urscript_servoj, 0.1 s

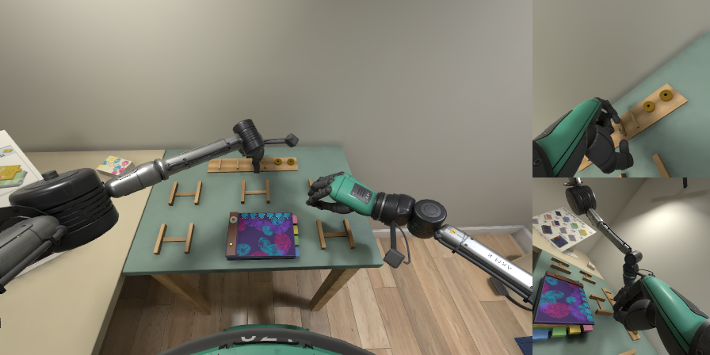R joints -5 56 -22 116 -57 24 98, 400 -113 110, 34 54 -77, 40 66 64, 0, tips 15 41 124, 22 51 125, 4 50 125, -13 51 122, -27 53 109. L joints 61 17 -77 71 27 -63 64, 594 28 38, 0 1 -100, -100 -3 0, 19, tips 17 -23 106, 17 -71 108, 7 -44 74, -10 -40 66, -22 -39 60. Torso joints 333. Base. Head 0 48. Camera 98 0 565, 64 0 -77, 0 -100 0
servoj([-0.0884, 0.9814, -0.3884, 2.0254, -0.9922, 0.4236, 1.7062]) # right
rq_move(255) # right
set_thumb([0.015, 0.041, 0.124]) # right
set_index([0.022, 0.051, 0.125]) # right
set_middle([0.004, 0.050, 0.125]) # right
set_ring([-0.013, 0.051, 0.122]) # right
set_little([-0.027, 0.053, 0.109]) # right
servoj([1.0609, 0.2948, -1.3459, 1.2349, 0.4767, -1.1076, 1.1123]) # left
rq_move(205) # left
set_thumb([0.017, -0.023, 0.106]) # left
set_index([0.017, -0.071, 0.108]) # left
set_middle([0.007, -0.044, 0.074]) # left
set_ring([-0.010, -0.040, 0.066]) # left
set_little([-0.022, -0.039, 0.060]) # left
set_torso([0.333])
set_base([0.000, 0.000, 0.0000])
set_head([-0.0016, 0.8336])

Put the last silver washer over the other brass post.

set_thumb([0.016, 0.045, 0.123]) # right
set_index([0.021, 0.047, 0.124]) # right
set_middle([0.004, 0.049, 0.125]) # right
servoj([1.0567, 0.2842, -1.3778, 1.1956, 0.4744, -1.0660, 1.1294]) # left
set_thumb([0.017, -0.023, 0.107]) # left
set_index([0.017, -0.070, 0.108]) # left
set_middle([0.007, -0.044, 0.073]) # left
set_little([-0.021, -0.039, 0.060]) # left
set_base([0.000, 0.000, 0.0001])
set_head([-0.0046, 0.8327])
